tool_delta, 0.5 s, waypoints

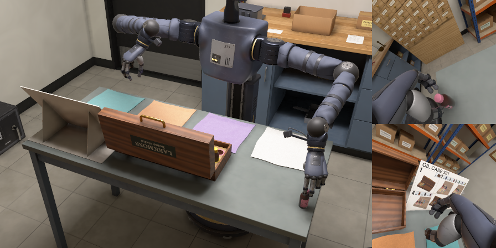R -242 802 1592, 0 100 0, -87 0 -50, 30, tips 15 24 125, 24 70 126, 6 70 126, -10 40 66, -22 39 59. L 421 993 1062, 1 100 0, 19 0 98, 38, tips 15 -21 125, 24 -73 125, 6 -73 126, -10 -40 66, -22 -39 60. Base. Camera 1885, -1 56 83, 100 1 0

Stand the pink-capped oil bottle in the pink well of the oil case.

R500500500500500500501t500500500r500500500l500500500 L501499510500500500499t500500500i500500500m500500500r500500499l501500499
